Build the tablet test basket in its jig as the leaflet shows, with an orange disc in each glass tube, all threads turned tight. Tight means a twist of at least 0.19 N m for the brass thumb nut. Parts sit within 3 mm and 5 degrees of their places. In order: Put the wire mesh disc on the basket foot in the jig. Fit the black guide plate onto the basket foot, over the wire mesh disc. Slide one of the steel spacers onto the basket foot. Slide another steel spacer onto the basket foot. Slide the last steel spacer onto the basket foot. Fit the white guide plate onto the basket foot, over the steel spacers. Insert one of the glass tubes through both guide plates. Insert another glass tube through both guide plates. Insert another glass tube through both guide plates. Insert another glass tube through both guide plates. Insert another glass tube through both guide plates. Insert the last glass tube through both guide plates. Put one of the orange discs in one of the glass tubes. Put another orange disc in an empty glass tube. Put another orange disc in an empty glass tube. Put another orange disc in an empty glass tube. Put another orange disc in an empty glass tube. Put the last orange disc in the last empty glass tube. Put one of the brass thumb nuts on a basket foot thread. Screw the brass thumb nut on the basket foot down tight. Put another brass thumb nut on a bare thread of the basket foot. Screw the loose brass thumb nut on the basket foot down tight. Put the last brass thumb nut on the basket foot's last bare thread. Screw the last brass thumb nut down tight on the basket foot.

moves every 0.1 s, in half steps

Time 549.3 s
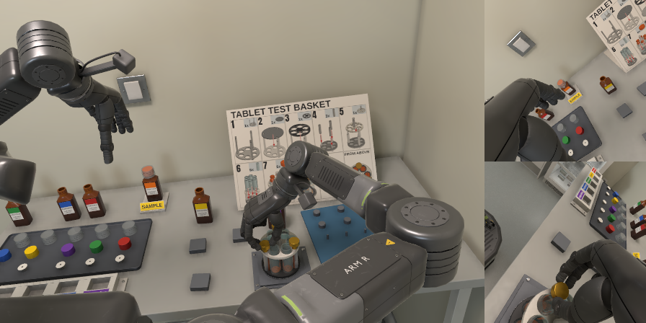C531 R496654415500600500400500499017t514531623i523563624m506563624r490541564l479539558e552599350 L433579411500600500498500400096t515512623i521394624m504394625r487393622l472396602e361566383

R497496498500580500500t505532486i498485495m500485494r500500497l501500497
R497496498502584501500t507530487m500485494r500500497l501501498
R498496499502586501500t509527489i497488496m500486494r500500497l500500498e523480455
R499496502500582500500t512522492i498492498m499488496l500500498
R499496502500562500500t514516495i498496499m500492497r500501497l500500498
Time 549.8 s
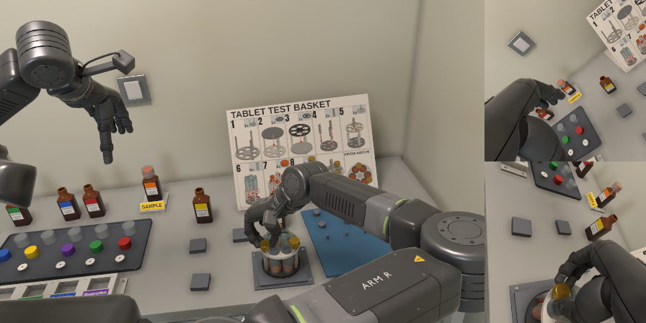C531 R496654415500600500424500565014t507533623i524560624m506563625r490540559l479540554e559596338 L432579411500600500498500400096t515512623i521394624m504394625r487393622l472396602e361567383

R497496500502532501500t515512497i498497499m500494498l500501498
Rt514508498i498497499m500496498
Rt510505499i498497499m500498499r499501498l500501499
Rt507504499i499496499m500502501l500501499
Rt504504499m500501500r500501499
